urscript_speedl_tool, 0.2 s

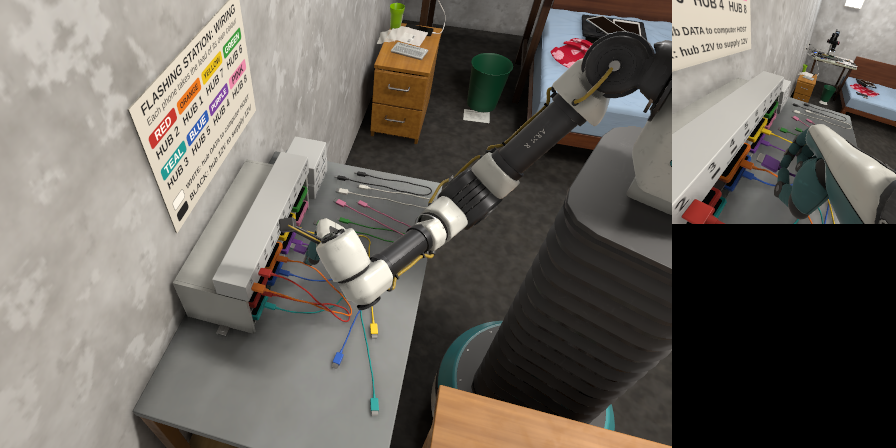R -56 822 621, -42 90 12, 27 0 96, 0, tips 17 38 107, 19 52 109, 7 45 63, -11 43 56, -22 42 50. Base. Camera 1768, 0 76 65, 100 0 0

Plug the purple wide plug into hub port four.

speedl(in_tool([0.001, -0.022, -0.011, 0.06, -0.01, -0.12]), a=5)
rq_move(255)
set_thumb([0.000, 0.000, 0.000])
set_index([0.000, 0.000, 0.000])
set_middle([0.000, 0.000, 0.000])
set_ring([0.000, 0.000, 0.000])
set_little([0.000, 0.000, 0.000])
set_base([0.000, 0.000, 0.00])
